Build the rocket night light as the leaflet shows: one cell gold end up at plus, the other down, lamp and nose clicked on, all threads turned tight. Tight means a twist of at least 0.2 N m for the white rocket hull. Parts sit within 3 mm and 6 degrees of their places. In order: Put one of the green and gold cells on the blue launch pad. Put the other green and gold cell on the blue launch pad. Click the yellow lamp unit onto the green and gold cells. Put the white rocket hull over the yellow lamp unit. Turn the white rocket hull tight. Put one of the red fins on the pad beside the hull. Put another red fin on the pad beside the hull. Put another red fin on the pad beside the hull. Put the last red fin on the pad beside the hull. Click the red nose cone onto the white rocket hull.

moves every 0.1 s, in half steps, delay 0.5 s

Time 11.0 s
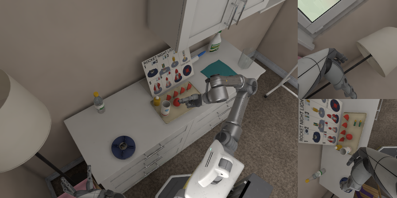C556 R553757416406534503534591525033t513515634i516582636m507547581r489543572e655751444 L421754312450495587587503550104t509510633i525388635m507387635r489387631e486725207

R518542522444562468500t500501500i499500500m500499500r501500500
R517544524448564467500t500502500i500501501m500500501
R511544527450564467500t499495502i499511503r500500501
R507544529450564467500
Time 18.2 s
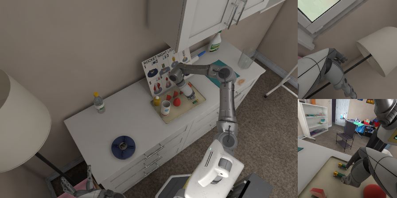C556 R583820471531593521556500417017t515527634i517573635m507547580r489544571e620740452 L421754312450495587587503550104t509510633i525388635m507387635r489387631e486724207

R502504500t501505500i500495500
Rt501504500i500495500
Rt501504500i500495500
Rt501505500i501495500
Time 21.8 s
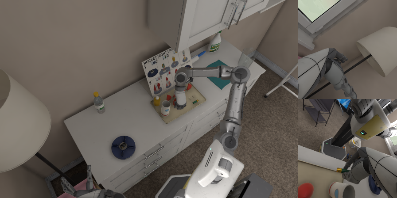C556 R547795428474596511520516403000t517539634i522562635m507549568r489546560e634733446 L421754312450495587587503550104t509510633i525388635m507387635r489387631e486724207

R396508424492524541500e435506513
R394510425494524541500e414498507
R394512425498524540500
R392514427502524540500
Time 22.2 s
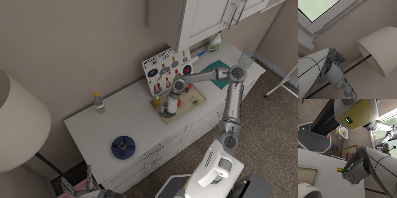C556 R528792413454589508503511401000t517539634i521562635m507549568r489546560e629732447 L421754312450495587587503550104t509510633i525388635m507387635r489387631e486724208

R392516425504522540500
R396522426508522537500
R405532434511522533500
R428540447511518527500
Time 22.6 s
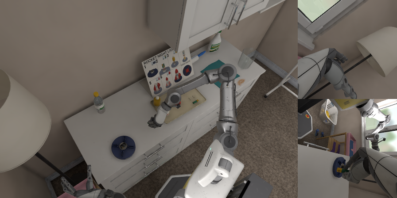C556 R501793395432572515481502402000t517539634i521562635m507549568r489546560e608730448 L421754312450495587587503550104t509510633i525388635m507387635r489387631e486724208

R454546463508512519500
R478544482505508512500t506524490e429530473
R495536494t506524490e459526488
R502526498t506520492i501478490e478522498
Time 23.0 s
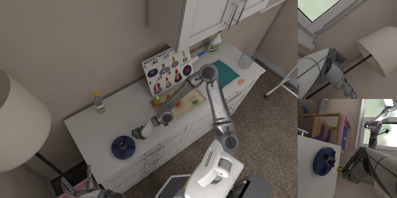C556 R477797381420552530465499406000t517539634i521562635m507549568r489546560e574719434 L420754312450495587587503550104t509510633i525388635m507387635r489387631e486724208

R502516498t506513496i499485495e488516501
R502506500t506510497i500489496e494510503
Rt506511497e498504502
Rt506511497
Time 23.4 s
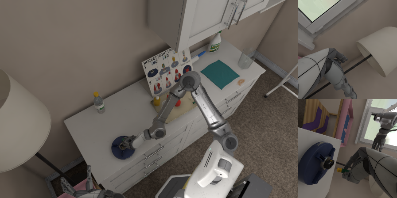C556 R467805375418542539457499410000t517539634i521562635m507549568r489546560e560722427 L420754312450495587587503550104t509510633i525388635m507387635r489387631e486724208

Rt506511497
Rt506511496
Rt506511496
R504498502t506511497
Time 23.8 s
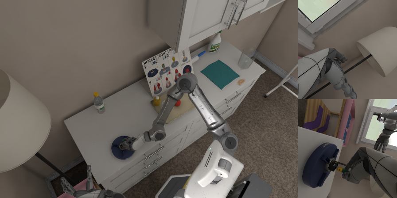C556 R467809374417541539457499410001t516538634i517562636m507548568r489546560e557726427 L421754312450495587587503550104t509510633i525388635m507387635r489387631e486724208

Rt506511497
Rt506511497
Rt506511497
Rt506511497
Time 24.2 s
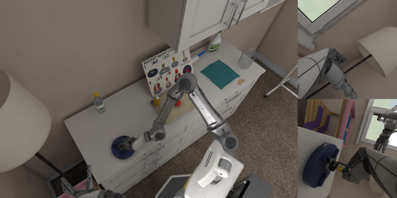C556 R467809374417541539457499410001t516538634i517562635m507548568r489546560e557726427 L421754312450495587587503550104t509510633i525388635m507387635r489387631e486724208

Rt505511497
R504500500500498504500t505511497
R504502500503498508500t505511497
R504504500503500508500t505511497e495526513
R502506500502500504500t505511497e498528516
R502508500t505511497e499522514
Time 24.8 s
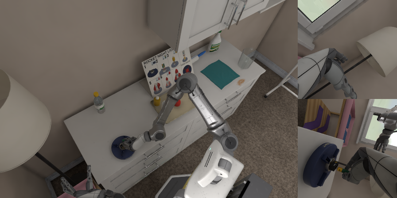C556 R467809374417541539457499410001t516538634i517562635m507548568r489546560e557726427 L421754312450495587587503550104t509510633i525388635m507387635r489387631e486724208

R502508500t505511497
R504510500t505511497
R502510500t505511497
R502510500t505511497
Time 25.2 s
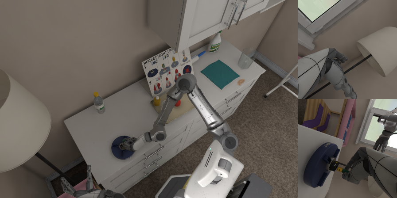C556 R468810374416537539458499409001t516538634i517562635m507548568r489546560e556728429 L421754312450495587587503550104t509510633i525388635m507387635r489387631e486724208

R502510500t505511497
R504510500t505511497
R504510500t505511497
R504510500t505511497
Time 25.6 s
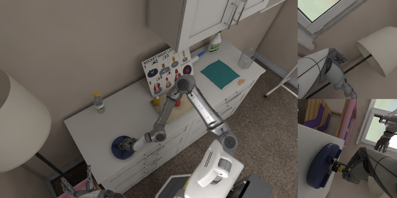C556 R467812374416537539458499409001t516538634i517562635m507548568r489546560e555733431 L421754312450495587587503550104t509510633i525388635m507387635r489387631e486724208

R502508500t505511497
R502506500t505511497
R502504500t505511497
Rt505514496i502487495
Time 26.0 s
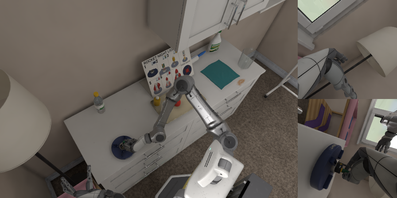C556 R468814374416537539458499409001t516538634i517562635m507548568r489546560e555734431 L421754312450495587587503550104t509510633i525388635m507387635r489387631e486724208

Rt505516495i502484494
Rt505519494i503482493
R502498500t506522492i504479491
Rt506524491i504477490
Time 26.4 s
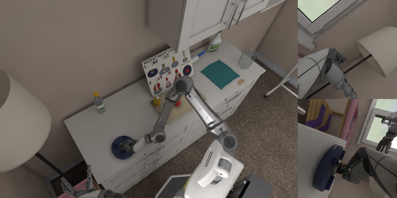C556 R467816374415536539458499409001t516537634i517562635m507548568r489546560e554737431 L421754312450495587587503550104t509510633i525388635m507387635r489387631e486724208

Rt506523491
R504500502t506522491
Rt506522491i500476488
Rt506522492i499475489
Rt505520493i500476489
R504498500500502500500t503510497i502490497
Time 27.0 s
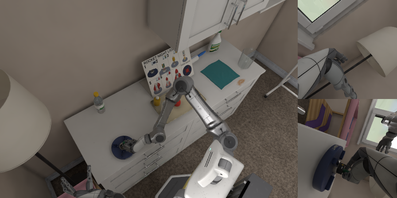C556 R467816374415536539458499409001t517539634i519562635m507548568r489546560e554736431 L421754312450495587587503550104t509510633i525388635m507387635r489387631e486724208

R502500500500506500500t500501500i501500500
Rt500500499i501501500
Ri501501500
Rt500500499i501501500
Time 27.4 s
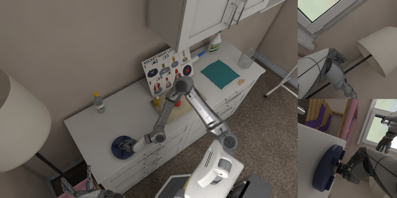C556 R467816374415537539458499409001t517538634i519562635m507548568r489546560e554736431 L421754312450495587587503550104t509510633i525388635m507387635r489387631e486724208

Rt500499500i501502500
Rt499495500i500506499m500499502r500499502
Rt499492500i498509499m500499506r500499505
Rt499494500i497510500m500498508r500497507
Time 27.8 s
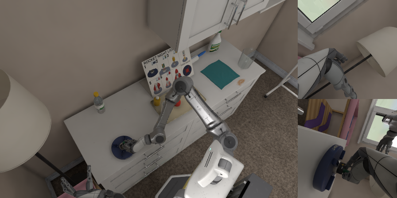C556 R467816374416537541456499410003t516537634i520564636m507548568r489546560e553736431 L421754312450495587587503550104t509510633i525388635m507387635r489387631e486724208

Ri495509500m500499508r500498507
Ri496505500m500500506r500499506
R504490500i498500500m500501504
R504478500i500496501r500500502
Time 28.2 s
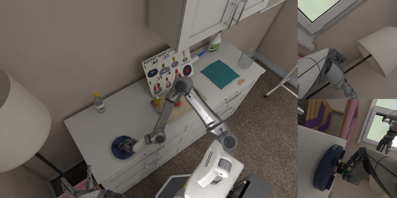C556 R467816374417537541456499410005t516535634i521565635m507548568r489546560e553736431 L421754312450495587587503550104t509510633i525388635m507387635r489387631e486724208

R502464500
R502452500i500497500r500500501e517462494
R504454500e517462492
R502464500
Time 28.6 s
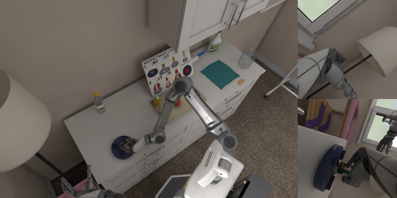C556 R467816374417537541456499410016t515529634i516576635m507546578r489543569e553736431 L421754312450495587587503550104t509510633i525388635m507387635r489387631e486724208

R502480500
hold
hold
R502498500
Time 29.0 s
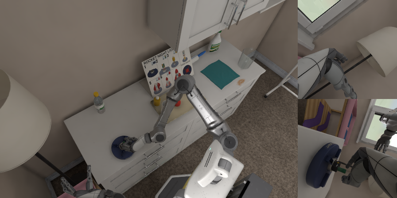C556 R467810374417537541456499410015t515529634i516573636m507547579r489543571e556731430 L421754312450495587587503550104t509510633i525388635m507387635r489387631e486724207

hold
Re506526519
Re517560545
Re522582556
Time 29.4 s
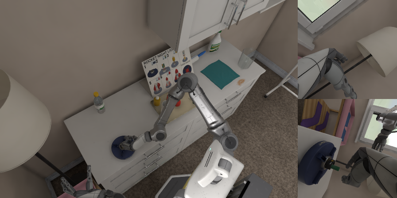C556 R468805374417537541456499410014t515529634i516573635m507547580r489544571e558727429 L421754312450495587587503550104t509510633i525388635m507387635r489387631e486724207

Re522590554
Re521594548
Re520598542
Re517600532
Re517602526
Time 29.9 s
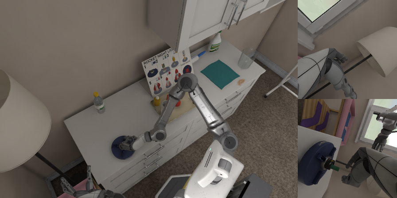C556 R467805374417537541455499411014t515529634i516573635m507547580r489544571e560732434 L421754312450495587587503550104t509510633i525388635m507387635r489387631e486724208

Re516600522
Re512586515
hold
hold
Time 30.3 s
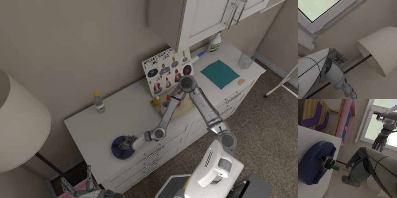C556 R467805374417537541455500411014t515529634i516573635m507547580r489544571e564751443 L421754312450495587587503550104t509510633i525388635m507387635r489387631e486724208

hold
hold
R509494513497504494500t500499500i500501500
R519488530493510489500
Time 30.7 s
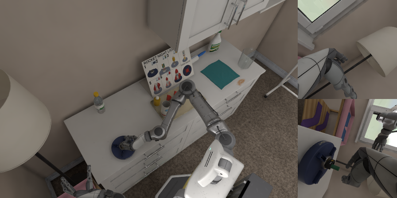C556 R467805374417537541456499410014t515529634i516573635m507547580r489544571e567770448 L421754312450495587587503550104t509510633i525388635m507387635r489387631e486724207

R530474553484518480500
R536462575475524470500
R538448595468528465500
R541442606464530464500
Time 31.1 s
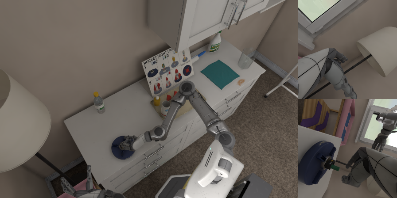C556 R467805374417537541456499410014t515529634i516573635m507547580r489544571e567772448 L421754312450495587587503550104t509510633i525388635m507387635r489387631e486724207

R546440612462530466500
R552444611461530470500
R564452608461532474500e605420481
R575464605462534478500e602440479
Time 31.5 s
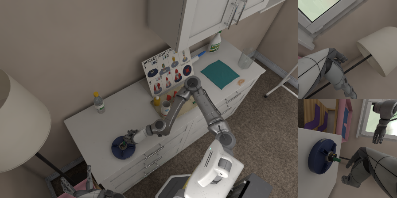C556 R473801385428553545445497417016t515528634i516573635m507547580r489544571e577760451 L421754312450495587587503550104t509510633i525388635m507387635r489387631e486724207

R585474598462534482500
R594484593464534486500
R602494588467536487500
R605502582469536489500
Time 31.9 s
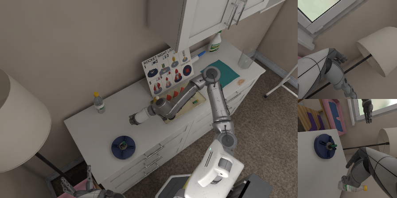C556 R485789411457582538425491434016t515528634i516573635m507547580r489544571e605735450 L421754312450495587587503550104t509510633i525388635m507387635r489387631e486724207

R610510575471536491500e602518477
R612516571471538493500
R615522566469538495500
R619528562469540495500
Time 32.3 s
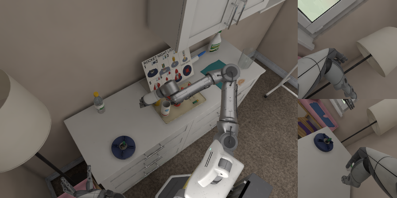C556 R501785429472593523412485455016t515528634i516573635m507547580r489544571e623731448 L421754312450495587587503550104t509510633i525388635m507387635r489387631e486724208

R621534558469540495500
R620538554468540497500
R620542550468540499500
R621544544466542500500
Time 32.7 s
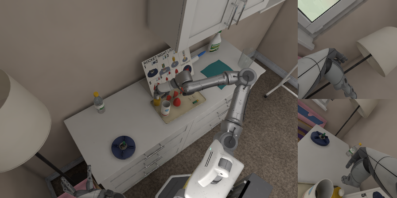C556 R527787447481598505402482488016t515528634i516573635m507547580r489544571e652738441 L421754312451495587587503550104t509510633i525388635m507387635r489387631e486724208

R623548540464542502500e572534438
R623552538462544506500e566536437
R622556532461544510500e558530436
R620560528461544512500e552530436
